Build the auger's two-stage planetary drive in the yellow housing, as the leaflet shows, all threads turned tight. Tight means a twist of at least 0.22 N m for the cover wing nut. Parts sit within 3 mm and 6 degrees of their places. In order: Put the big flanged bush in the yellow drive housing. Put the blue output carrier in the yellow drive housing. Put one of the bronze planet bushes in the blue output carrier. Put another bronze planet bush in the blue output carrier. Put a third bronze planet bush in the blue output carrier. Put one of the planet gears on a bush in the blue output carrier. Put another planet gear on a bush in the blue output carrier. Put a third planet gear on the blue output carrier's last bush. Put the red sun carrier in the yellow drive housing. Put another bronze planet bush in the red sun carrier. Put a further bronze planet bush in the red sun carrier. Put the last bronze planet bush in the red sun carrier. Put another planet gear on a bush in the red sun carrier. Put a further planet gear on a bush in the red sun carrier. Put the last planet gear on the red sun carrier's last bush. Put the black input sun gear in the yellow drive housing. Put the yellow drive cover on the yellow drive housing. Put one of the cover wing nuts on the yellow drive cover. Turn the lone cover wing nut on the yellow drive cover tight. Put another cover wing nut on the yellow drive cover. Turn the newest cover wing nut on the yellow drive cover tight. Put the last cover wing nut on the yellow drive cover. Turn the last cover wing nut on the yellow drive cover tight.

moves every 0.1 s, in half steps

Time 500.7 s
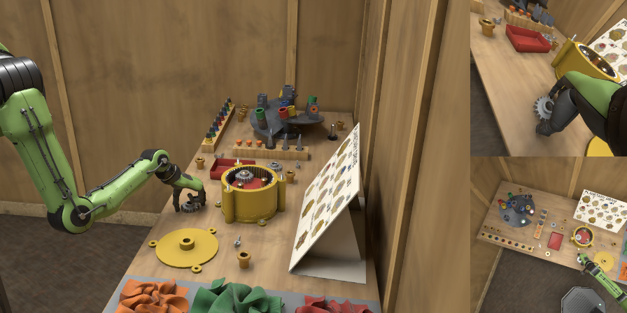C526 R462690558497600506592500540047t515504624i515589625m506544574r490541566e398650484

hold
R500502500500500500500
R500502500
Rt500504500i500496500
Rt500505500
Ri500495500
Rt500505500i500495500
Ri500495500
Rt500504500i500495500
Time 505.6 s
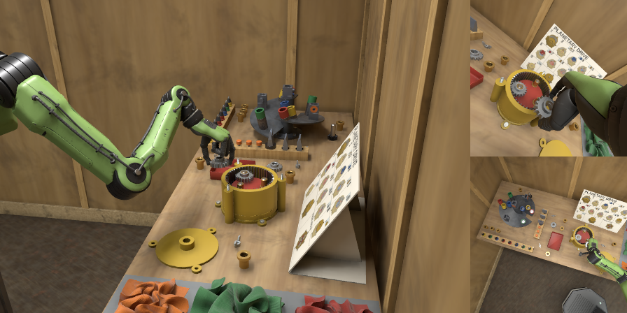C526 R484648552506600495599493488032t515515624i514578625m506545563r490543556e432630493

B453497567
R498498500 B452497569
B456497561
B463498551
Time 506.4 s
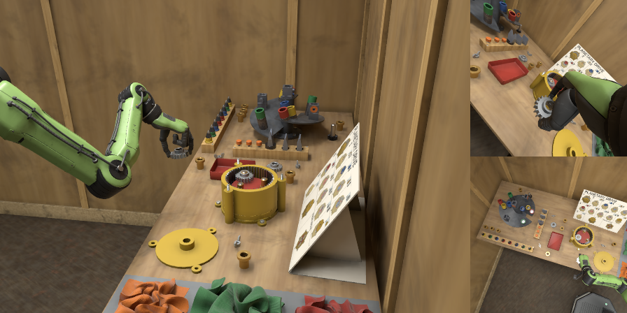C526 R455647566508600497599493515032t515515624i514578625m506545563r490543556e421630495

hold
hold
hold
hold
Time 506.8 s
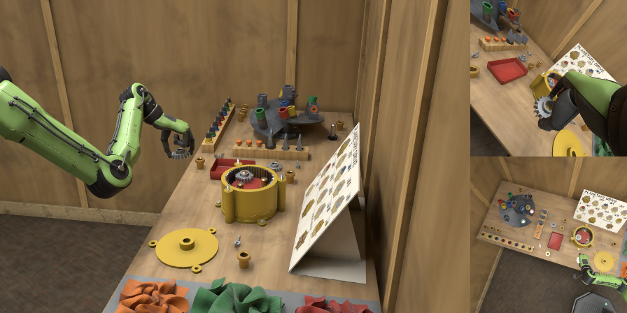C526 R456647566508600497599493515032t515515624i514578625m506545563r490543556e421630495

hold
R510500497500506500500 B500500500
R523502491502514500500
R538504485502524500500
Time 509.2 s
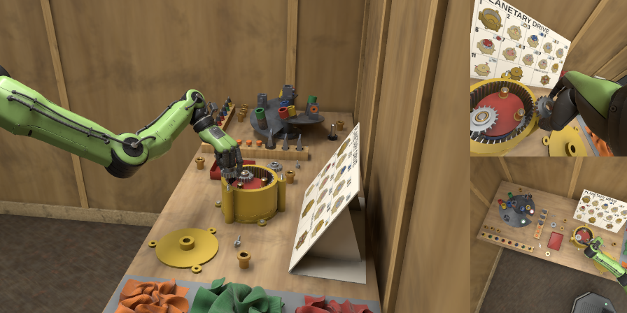C526 R495651541513599498571489431032t514515624i514578625m506545563r490543556e433616497

R530534532511496509500
R531538538511494509500
R524536529509492507500
R514530518505492505500
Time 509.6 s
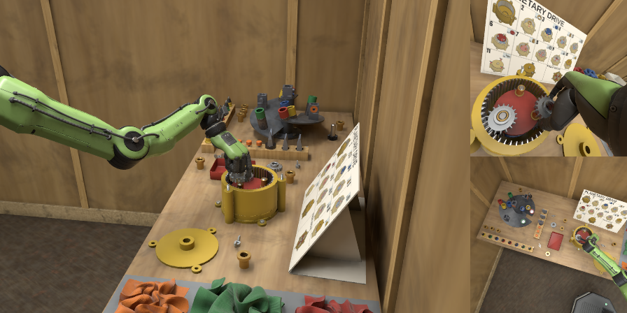C526 R501659548506600505574499433032t514515624i514578625m506545563r490543556e431615505

R505516507
hold
R500498502
hold
hold
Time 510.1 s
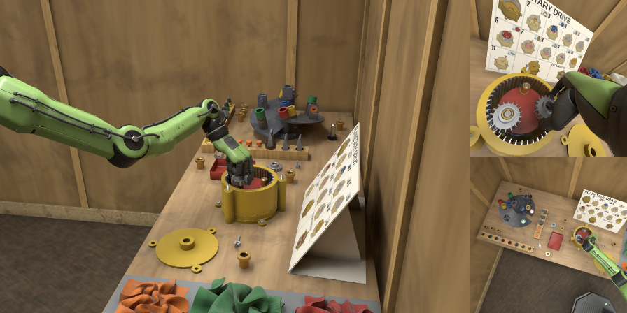C526 R502661549505600506576500435032t514515624i514578625m506545563r490543556e431615506

hold
R498498500
R498502500
R498506500
R498506500
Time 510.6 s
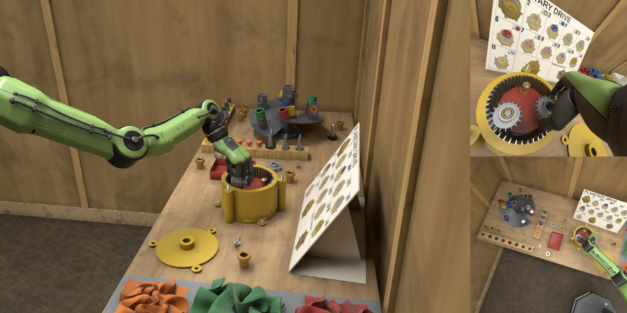C526 R502663549505600506576500435032t514515624i514578625m506545563r490543556e431615506

R498506500500500500500
R500506500
R500506500
R498504500500500498500
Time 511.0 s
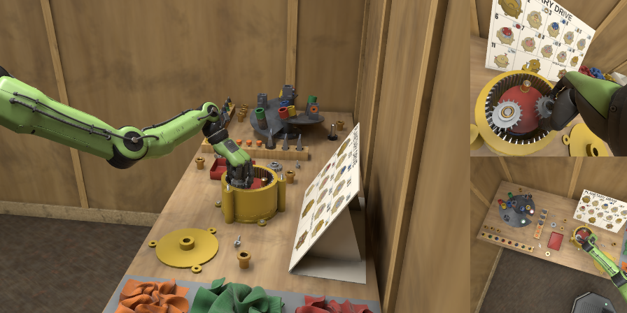C526 R502664549505600506576500435032t514515624i514578625m506545563r490543556e431615506

R498506500
R498508500502500498500
R500508500
R500508500
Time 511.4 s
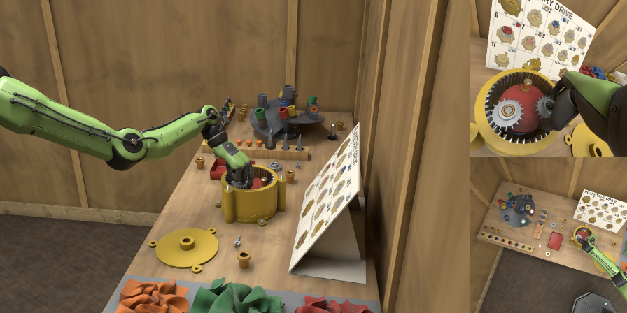C526 R502666549506600507576500435032t514515624i514578625m506545563r490543556e430616506

R498508500
R498508500502500498500
R498508500
R500506500
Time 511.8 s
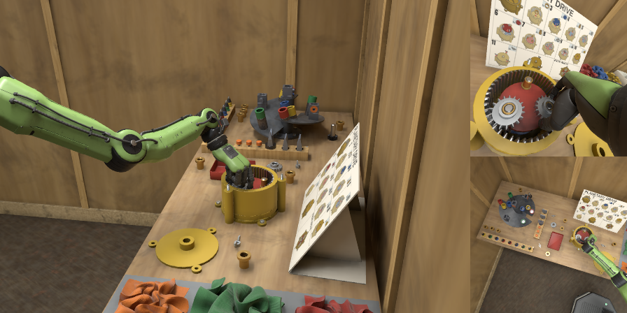C526 R502668549507599508576500435032t514515624i514578625m506545563r490543556e430617505

R500504500500500498500
R500502500
hold
R498498500500500500500
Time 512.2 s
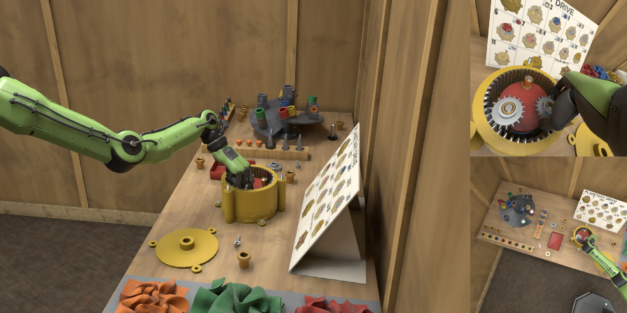C526 R502669549507599509576500435032t514515624i514578625m506545563r490543556e429618505

hold
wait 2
R500498500t501512498i502487498
Rt499500500i500499500
Rt500499500i500502500
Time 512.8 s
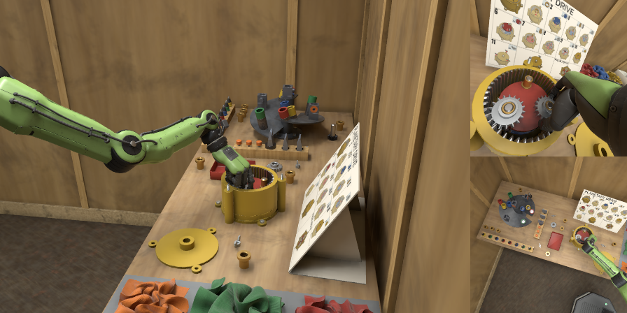C526 R502669549507599509576500435033t514513624i515579625m506545563r490543556e429618505

Rt500498500i500503500
Rt500498500i500502500
Rt500498500i500501500
R500488500500502500500
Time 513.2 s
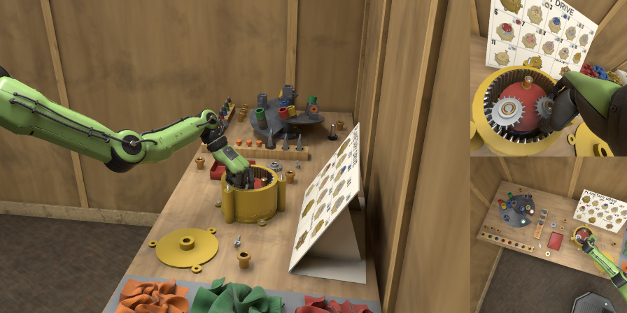C526 R502669549507599509576500435037t515512624i514582625m506545563r490543556e429618505

R500470502500506500500
R500446512500502500500
R499428526500490500500m500499505r500498504
R485434540498478502500t500501500m500500506r500497506
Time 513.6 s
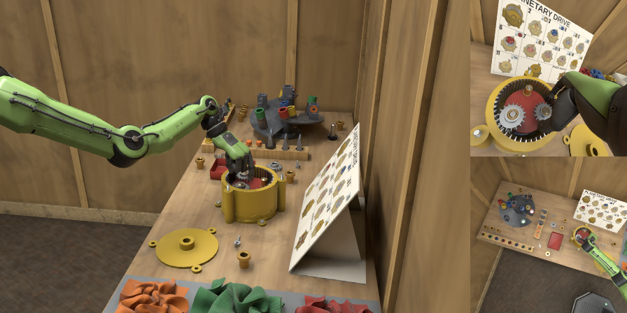C526 R502657553507599509578500437037t515511624i514582625m507544566r490542558e431615506

R457458553495470505500m500500506r500498507
R434482560495464507500m500500506r500499506
R422494559493462507500m500499505
R417496552493462505500r500500503
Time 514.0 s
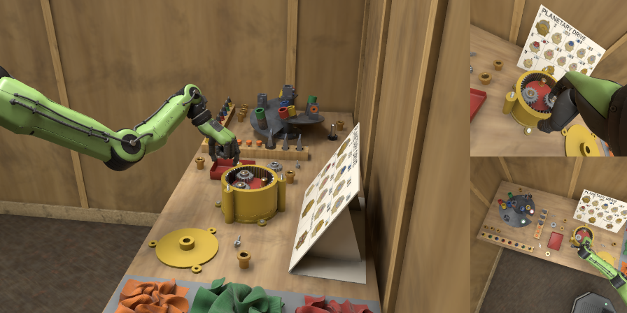C526 R487653564501600505591502459036t515511624i514582625m506544573r490540565e428618508

R413494549495462505500
R412494545495462505500m500500501
R410492539495462505500
R407490534495462505500
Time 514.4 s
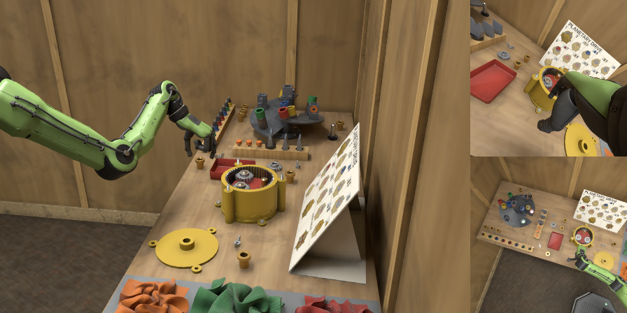C526 R468651572497600502599504486036t515511624i514582625m506544574r490540566e422625508

R406488528495462505500
R408488523495464505500
R413486515498466504500
R426488511498472504500
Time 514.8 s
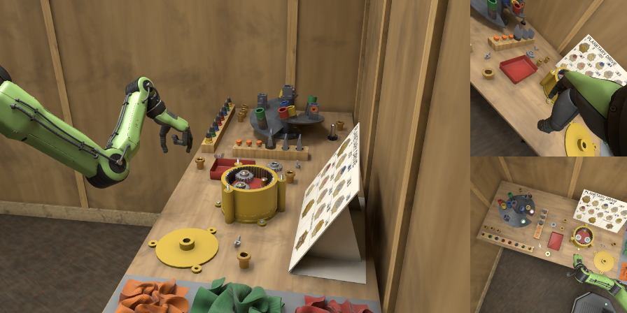C526 R450648576494600498599506512036t515511624i514582625m506544574r490541566e416630508

R445490505498478504500
R465496504500488502500
hold
R496500501
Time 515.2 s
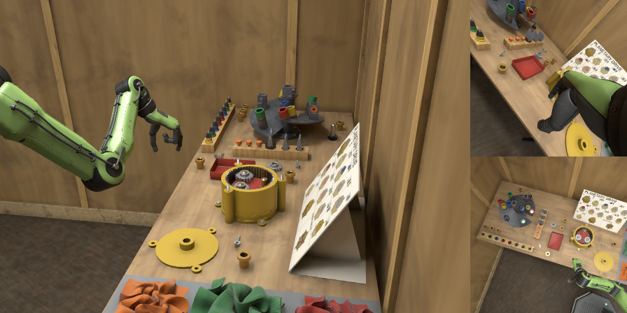C526 R444648576493600497598507519036t515511624i514582625m506544574r490541566e413633507

hold
R500500502500498500500
R500500502
hold
B502500500
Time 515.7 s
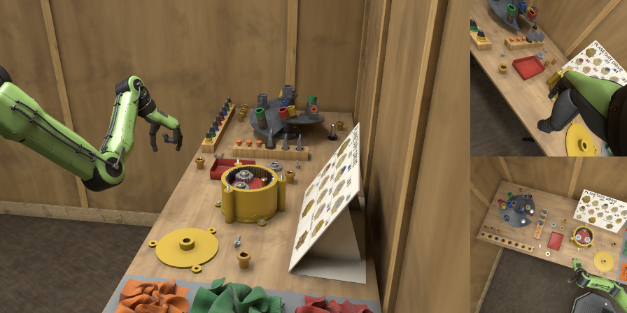C526 R444648576494600497598507520036t515511624i514582625m506544574r490541566e413633507

B506500500
B512500501
B520500502
B527500502
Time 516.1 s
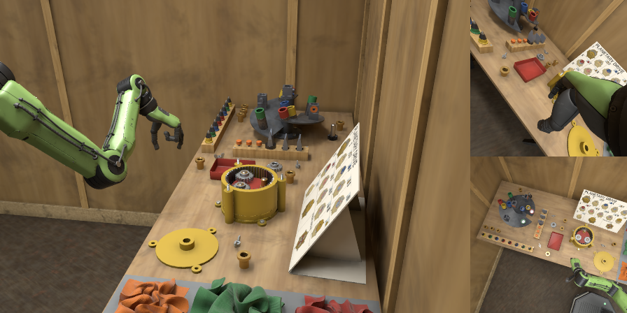C526 R444647580494600497598507520036t515511624i514582625m506544574r490541566e414633512

B533500503
B539500503
B545500504
B550500504
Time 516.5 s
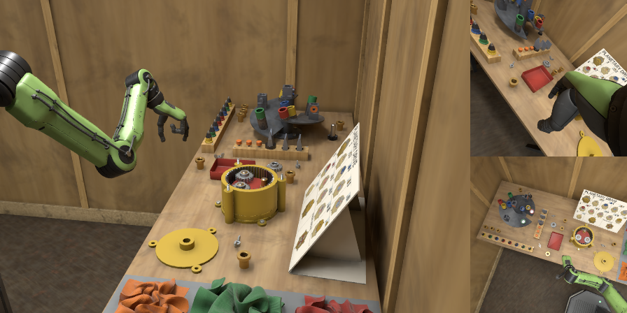C526 R447647597494600497597507521036t515511624i514582625m506544574r490541566e418633529

B555500505
B560500505
B564500505
B567500505
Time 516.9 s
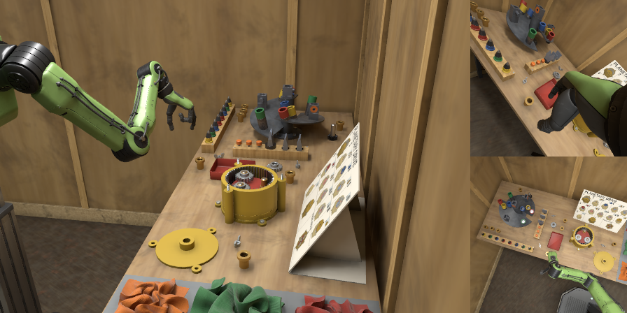C526 R451648623494600497597507522036t515511624i514582625m506544574r490541566e422633554

B570501505
B572501505
B574500504
B575500503
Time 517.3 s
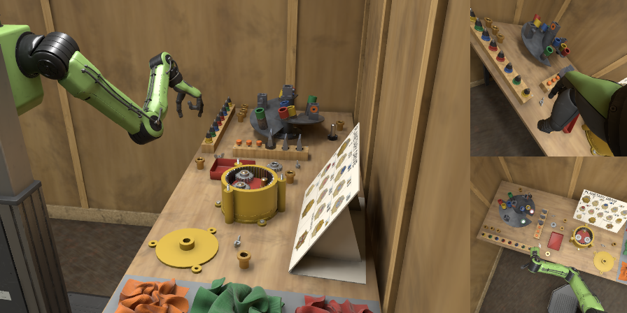C526 R456648655494600497597507524036t515511624i514582625m506544574r490541566e428633585

B575500505
B574501506
B573501505
B572500504
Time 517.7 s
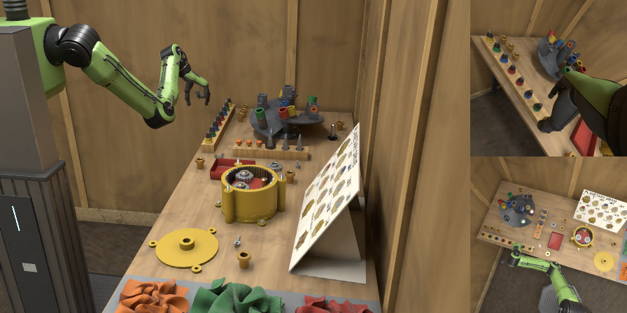C526 R460648688494600496596507525036t515511624i514582625m506544574r490541566e433633618

B570500503
B567500505
B563500505
B559500504
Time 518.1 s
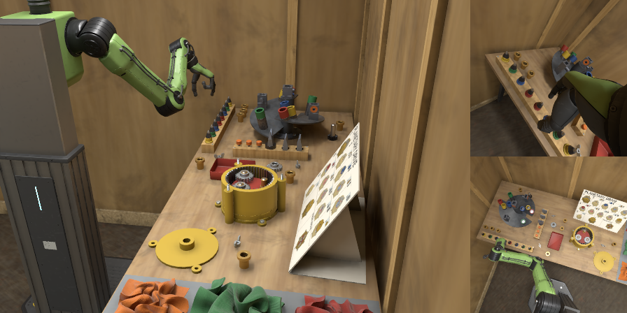C526 R464648718494600496596507526036t515511624i514582625m506544574r490541566e438633647

B555500504
B549500504
B544500504
B538500503
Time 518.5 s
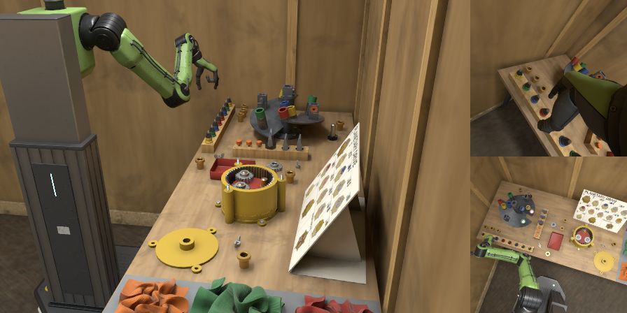C526 R466648740494600496596507527036t515511624i514582625m506544574r490541566e441633669

B532500502
B526500502
B519500502
B512500501
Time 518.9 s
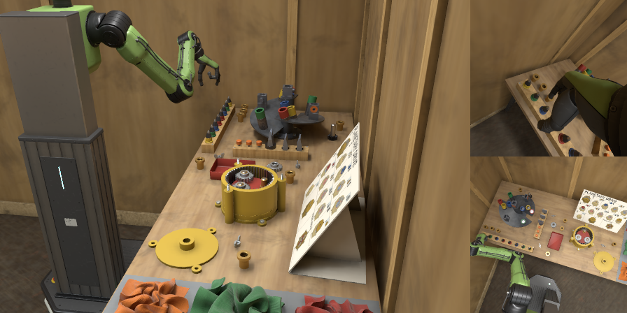C526 R467648752494600496596507528036t515511624i514582625m506544574r490541566e442633681

hold
B501500495
B500500486
B500500474
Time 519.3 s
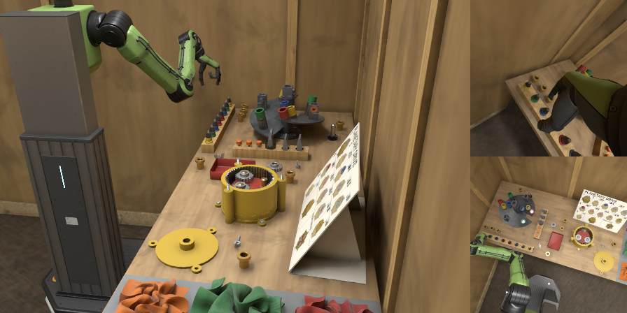C526 R469647752494600496596507527036t515511624i514582625m506544574r490541566e443633681

B500500464
R502500498500502500500 B500500455
B500500447
B500500439
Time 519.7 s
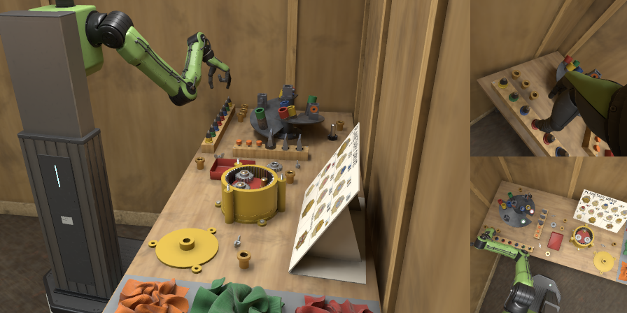C526 R482648736493600497599507514036t515511624i514582625m506544574r490541566e447633669

B500500432
B500500427
B500500423
B500500420
